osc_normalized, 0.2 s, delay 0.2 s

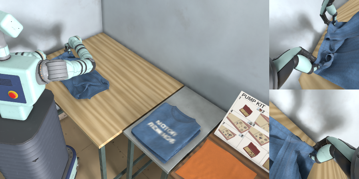R 636 -75 69, 12 10 -99, 72 68 15, 0, tips 14 36 102, 18 48 105, 3 47 104. L 478 45 66, 17 6 -98, -92 -34 -18, 0, tips 14 -34 103, 18 -46 105, 4 -46 104. Base. Camera -831 -698 1174, 72 5 -69, 12 -99 5

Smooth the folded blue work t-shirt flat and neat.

[0.004, -0.027, 0.037, 0.012, -0.016, -0.004, 1.00, 0.000, 0.000, 0.000, 0.000, 0.000, 0.000, 0.000, 0.000, 0.000, 0.001, -0.014, 0.044, 0.005, -0.008, 0.000, 1.00, 0.000, 0.000, 0.000, 0.000, 0.000, 0.000, 0.000, 0.000, 0.000, 0.000, 0.000, 0.000]
